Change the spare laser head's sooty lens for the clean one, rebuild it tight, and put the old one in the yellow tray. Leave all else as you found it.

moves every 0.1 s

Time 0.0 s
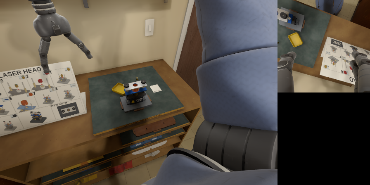C545 R424566365499600500418499443152t500408677i515590678m485590678e533459365

R500499498
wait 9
B497496500
B489487500
B480476500
B471466500
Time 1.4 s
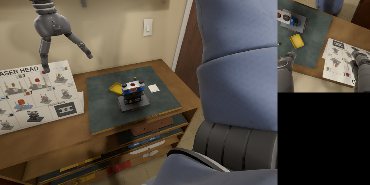C545 R425566365500600500417500444152t500408677i515590678m485590678e536459365

B466460500
B464458500
B466460500
B470465500
B478474500
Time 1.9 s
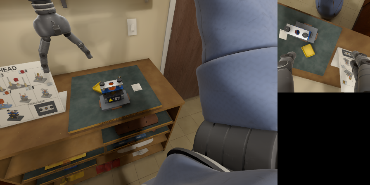C545 R424566365499600500418499443152t500408677i515590678m485590678e531459366

B488486499
R497499499
hold
hold
hold
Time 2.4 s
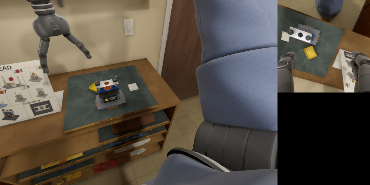C545 R424566365500600500418500443152t500408677i515590678m485590678e533459365

R505497498t500501500i500499500m500499500
R512497500500499500500t500509500i500491500m500491500
R520499502500497500500t500512500i500488500m500488500
R530509504500496500500t500511499i500489499m500489499
R537521505500497500500t500508499i500490499m500490499e532512511
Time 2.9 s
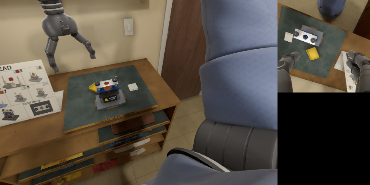C545 R430566366499600500419499441139t500418677i515580679m485580679e541460367

R536529505500497499500t500507500i500489500m500489500
R532530504500497499500t500506500i500488500m500488500
R523529502500497500500t500506500i500488500m500488500
R513523500501498500500t500507500i500488500m500488500
R506512499t500508500i500488500m500488500
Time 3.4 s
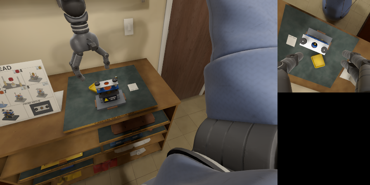C545 R447583368499600500423499437108t500430677i515561678m485561678e553468373

Rt500508500i500488500m500488500
Rt500509500i500488498m500488498
Rt500509500i500488492m500488492
Rt500510500i500488487m500488487
Rt500510500i500488485m500488485
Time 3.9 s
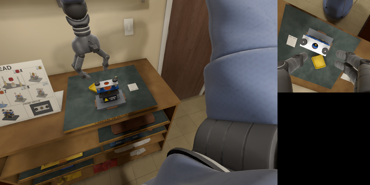C545 R448584369500600500423500437074t500444677i515541670m485541670e553469374

R499499498t500510498i500489490m500489490
R499498497t500512490i500489495m500489495
Rt500512485i500498498m500498498
Rt500511485i500496499m500496499
Rt500510491
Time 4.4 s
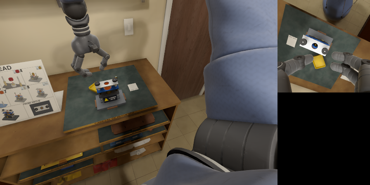C545 R447584368500600500423500437044t500463663i515529660m485529660e553469374

Rt500508496i500497500m500497500
Rt500507499
Rt500496503i500498499m500498499
Rt500499501i500499500m500499500
R500502498500511500500t500503499e500503502
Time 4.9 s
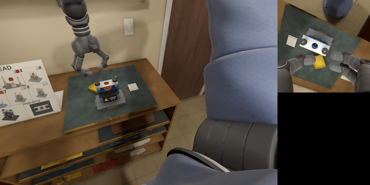C545 R447584368500600500423500437036t500467660i515526659m485526659e553469374

R499507498500527500500t500505498
R499510498500537500500e499513509
R499511499500540500500e500513509
R499510498500539500500e500513509
R499510497500538500500e500513509
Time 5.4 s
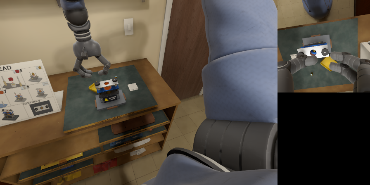C545 R447589368500600500400500495031t500472659i515526660m485526660e552474377

R499510497500539500500e500514509
R499510498501540500500e500515510
R499510498501539500500e499514509
R499510498500539500500e499513508
R499507498500528501500
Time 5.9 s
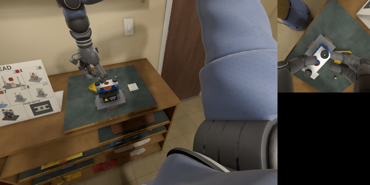C545 R447595368500600500422500563031t500472659i515526660m485526660e550480381

R499502499500512501500
R500499499500502500500
Ri500501500
hold
R499503498
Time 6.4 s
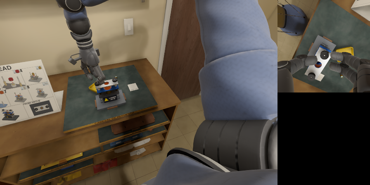C545 R447596368499600500430500571031t500473658i515526660m485526660e551481382

R499508499500501500500
R499511499
R499512499m500501500
R500511498
R500507498
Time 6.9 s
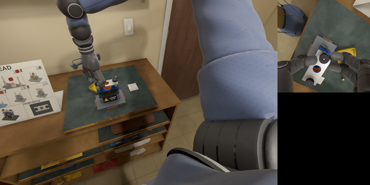C545 R446602368500600500430500572031t500473658i515526660m485526660e549485384

R500503498
hold
R500499499
hold
Rt500502500i500498500m500498500
Rt500510500i500490500m500490500
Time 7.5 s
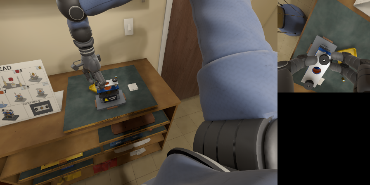C545 R446604368499600500430500572029t500474658i515525660m485525660e549485384

Rt500503499i500497499m500497499
Rt500499500i500499500m500499500
Ri500495500m500495500
Rt500507496i500492497m500492497
Rt500517491i500485493m500485493
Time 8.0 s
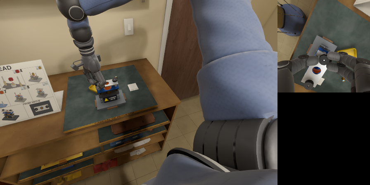C545 R446604368499600500430500572016t500478657i515517659m485517659e549485384

Rt500500501i500501501m500501501
Rt500506498i500495498m500495498
Rt500514493i500487494m500488494
R500499498500499500500t500522487i500481490m500482490
R500499499500486500500t500520488i500483490e500497498
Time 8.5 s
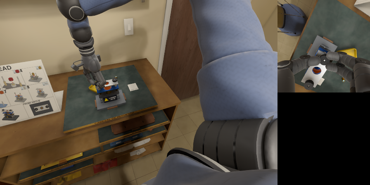C545 R446604368500600499428500569013t500480657i515516659m485516659e549486384

R499498499500467500500t500520489i500482491m500483491
R499498499501455500500t500517491i500484492m500485492e500494497
R499499499501452501500t500515492i500486493m500486493
R499499499500452501500t500514493i500488494m500488494e500494497
R499499499500452500500t500512494i500489495m500490495
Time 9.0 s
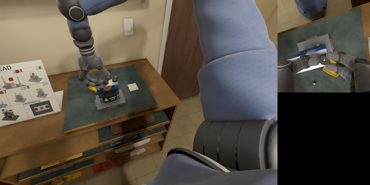C545 R446604368500600499400500494013t500480657i515516659m485515659e548482382

R499499499500452500500t500510496i500491496m500491496e500493496
R499499499500452501500
R499500498500453501500t500509496m500492496e501495497
R499500498500452501500i500492496
R499500498500452500500t500508496m500493496e499493496
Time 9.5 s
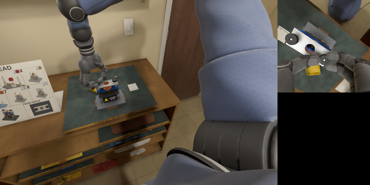C545 R446604368499600500436500423013t500480657i515516660m485515660e547477379

R499500498500453500500t500508497
R499500498500453500500e498494496
R500500498500452500500
R499500498500453500500t500509496m500492496e498494496
R500500498500453500500
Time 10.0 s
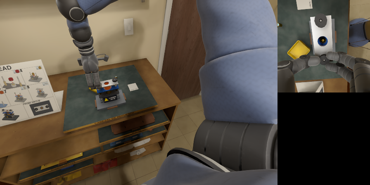C545 R446603368500600500528500404013t500480657i515516660m485515659e546472376

R500500498500452500500e498493495
R500500498500453500500
R500500498500452500500e497493495
R500500498500452500500
R500500498500453500500t500510496i500491496m500491496e497493495
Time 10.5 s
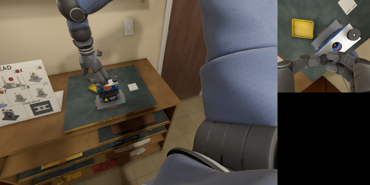C545 R446603368499600500592501462013t500480657i515516660m485515659e544467373

R500500498500453500500
R500500498500452500500e496492494
R500500498500453500500
R500500498500453500500
R500500498500452499500e495492493
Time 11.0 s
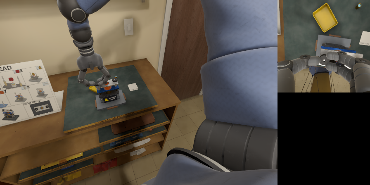C545 R446603368499600500588501548013t500480658i515516660m485515660e543463369

R500500498500452499500t500509496i500492496m500492496
R500500498500453500500e495492493
R500500498500452500500
R500500498500452500500
R500500499500452500500e494492492
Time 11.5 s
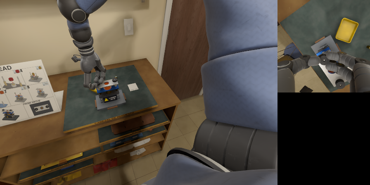C545 R446603368499600500517500598013t500480657i515516660m485515660e540457365

R500500499500451500500
R500500498500463500500
R500500499500483500500
hold
hold
Rt500506497i500494497m500494497
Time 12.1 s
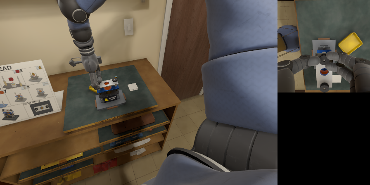C545 R446603368499600500475500597013t500480657i515516660m485515660e538454362

R500500498501502500500t500502499i500498499m500498499e502509508
Rt500499500i500501500m500501500e505513512
R500500498500505500500t500498500i500502500m500502500e507517515
R499500498500521500500t500497500i500503500m500503500e513532528
R499499499500539500500t500495500i500505500m500505500e513535529
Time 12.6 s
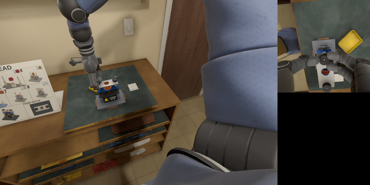C545 R446603368499600500488500599018t500477657i515518660m485518660e543462369

R500500499500547500500t500496501i500507500m500507500
R499499498500548500500i500506500
R499498497500548500500t500500501i500503500m500503500e502511508
R500498498500547499500
R500499499500547500500t500501500m500499500
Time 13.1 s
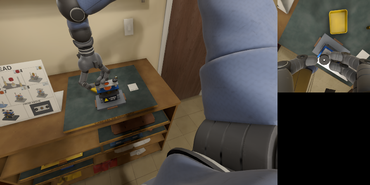C545 R446604368500600500570501571028t500474659i515524660m485525660e545470375

R499499500500547500500e503511507
R500499500500547500500
R499498498501547500500
R500499498501547499500e502509506
R499499498500548500500
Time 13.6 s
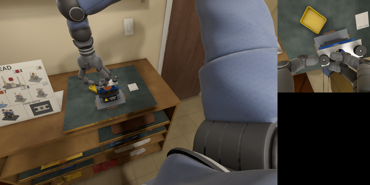C545 R446603368499600500600501500027t500474658i515524660m485524660e546475378

R500498499500547500500e503509506
R501499499500547500500
R500499499500547500500e502510506
R500499499500547500500
R499498499500547500500e502509505
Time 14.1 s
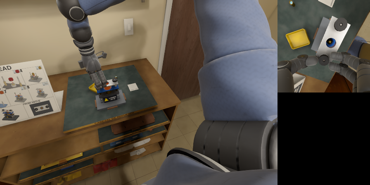C545 R446603368499600500555500417027t500474658i515524660m485524660e548480381

R500499498500547500500
R500499498500547499500e501509505
R500499499500547500500
R500498499500548500500e502509505
R501499499500547500500
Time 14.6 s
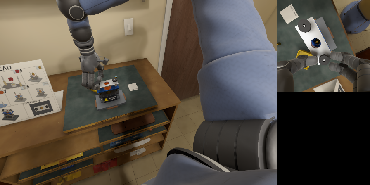C545 R446603368499600500470500405027t500474658i515524660m485524660e549484383

R500499498500547500500e501510505
R500499498500547500500
R500498498500547500500e501509504
R500499498500547500500
R500499498500547500500e501507503
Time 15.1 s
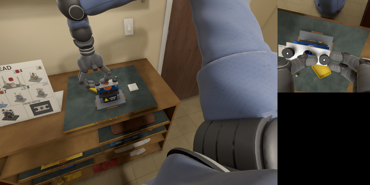C545 R446603368499600500407499463027t500474658i515524660m485524660e550488385

R500499498500547500500
R499498498500547500500
R499499498500547500500e501508504
R500499498500547500500
R500498498500545500500e501507503
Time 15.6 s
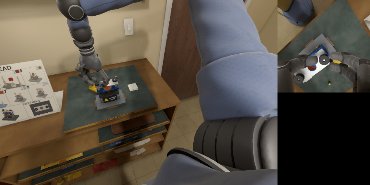C545 R446603368499600500413499549027t500474658i515524660m485524660e550491387

R500499498500531500500
R499499498500512500500
hold
hold
Rt500502500i500498500m500498500e501497498
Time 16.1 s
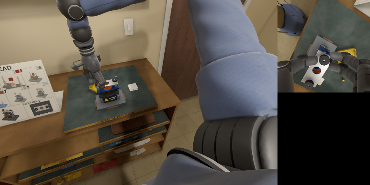C545 R446604368499600500430500571027t500474658i515524660m485524660e550492387

R500498499500499500500t500505500i500495500m500495500e500492496
R500498499500498500500e500490495
R500499498500495500500t500504500i500495500m500495500e500491496
R500499499500479500500t500498500i500495500m500495500e500493496
R500499499500462500500i500495500m500500501
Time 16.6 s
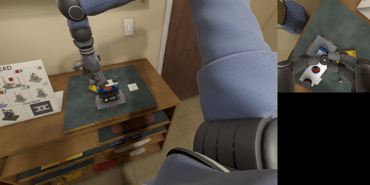C545 R446603368499600500425500566018t500478659i515519660m485519660e549487385

R500499499500454500500t500501499i500500499m500500499e500496498
R500498499500453500500t500505498i500499498m500498498
R500498498501453500500t500507497i500497498m500496498e500494497
R500498499500453500500i500496498
R499498499500453500500t500506497i500494498m500494498e499494496
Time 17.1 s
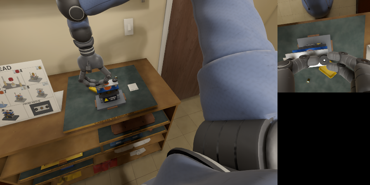C545 R447603368500600500403500477017t500479658i515518659m485518660e549483383

R499499499500454500500
R499498498500454500500
R499498498500453500500t500506498
R499498499500453500500
R499498498500453500500
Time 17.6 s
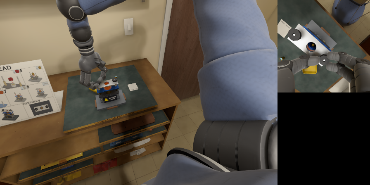C545 R446603368500600500447500415016t500479658i515517659m485517660e548480381

R500499498500452500500
R500499498500453500500e500494497
R500498498500453500500
R499498498500452500500e500493496
R500499498500452501500
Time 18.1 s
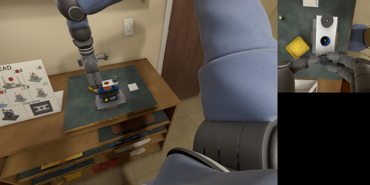C545 R446603368500600500541500409016t500479658i515517659m485517660e547477379

R500498498500453501500e499493496
R500499498500453500500
R500499498501453500500e497492495
R500498498500452500500
R500498498500452500500e498493495
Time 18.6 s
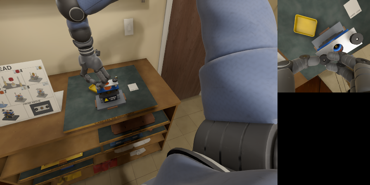C545 R446603368500600500597500475016t500479658i515517659m485517660e546472376

R500499498500452500500
R500498498500451500500e498492494
R500499498500450500500
R500499498500450500500e498492494
R500498499500451500500
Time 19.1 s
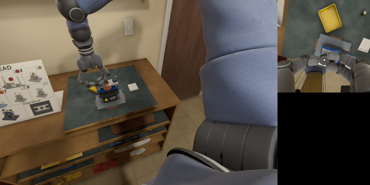C545 R446603368500600500578500562015t500479658i515517659m485517660e544467372

R500498499500451500500e498492494
R500499499500451500500
R500499499500451500500e497491494
R500499499500451500500
R500499499500457500500
